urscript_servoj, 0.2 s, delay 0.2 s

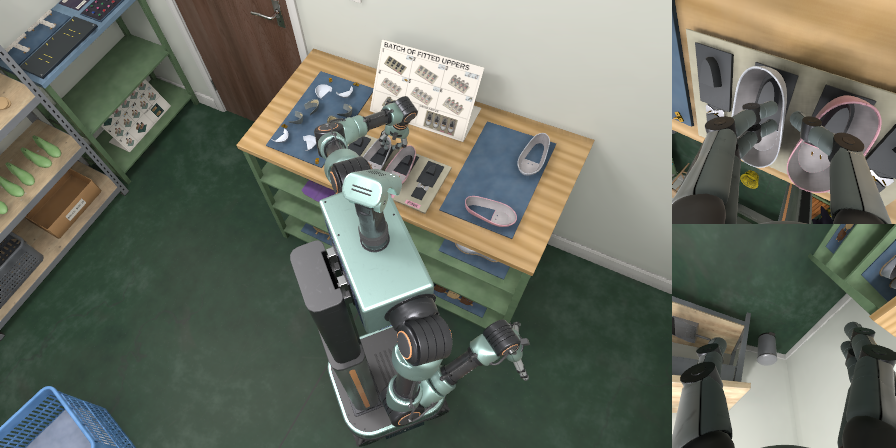R joints -21 9 140 7 -97 -67, 362 -253 166, 37 0 -93, 26 96 10, 126, tips 0 -75 146, 12 74 147, -12 74 147. L joints -8 60 76 50 -85 132, 324 647 84, -20 18 -96, 76 -59 -26, 13, tips 0 15 145, 12 -15 147, -12 -15 146. Torso joints 876. Base. Camera -78 -556 1726, 5 50 -86, 94 -32 -14
servoj([-0.3630, 0.1608, 2.4444, 0.1168, -1.6974, -1.1664]) # right
rq_move(0) # right
set_thumb([0.000, -0.075, 0.146]) # right
set_index([0.012, 0.074, 0.147]) # right
set_middle([-0.012, 0.074, 0.147]) # right
servoj([-0.1332, 1.0462, 1.3349, 0.8685, -1.4840, 2.3096]) # left
rq_move(228) # left
set_thumb([0.000, 0.015, 0.145]) # left
set_index([0.012, -0.015, 0.147]) # left
set_middle([-0.012, -0.015, 0.146]) # left
set_torso([0.876])
set_base([0.000, 0.000, 0.0000])

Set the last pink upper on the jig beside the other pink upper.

servoj([-0.3627, 0.1630, 2.4439, 0.1186, -1.6970, -1.1647]) # right
servoj([-0.1707, 1.0850, 1.4710, 0.9054, -1.5128, 2.2720]) # left
rq_move(214) # left
set_thumb([0.000, 0.019, 0.145]) # left
set_index([0.012, -0.018, 0.147]) # left
set_middle([-0.012, -0.018, 0.146]) # left
set_base([0.000, 0.000, 0.0001])
